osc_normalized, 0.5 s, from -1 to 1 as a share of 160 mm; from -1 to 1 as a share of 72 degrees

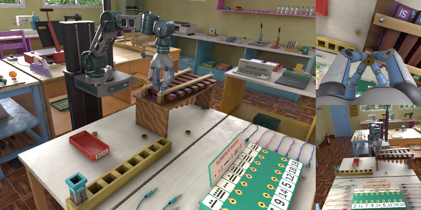R 606 -73 271, 0 0 -100, 48 88 0, 21, tips 0 -19 157, 20 0 157, 0 21 157, -19 0 157. Base. Camera 1201 -846 642, -56 71 -44, 77 64 5

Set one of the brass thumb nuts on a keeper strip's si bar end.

[0.000, 0.000, -0.016, 0.000, 0.000, 0.000, 0.92, 0.000, -0.008, 0.002, -0.001, 0.006, -0.004, 0.000, -0.001, -0.009, -0.005, 0.006, 0.001, 0.000, 0.000, 0.000]
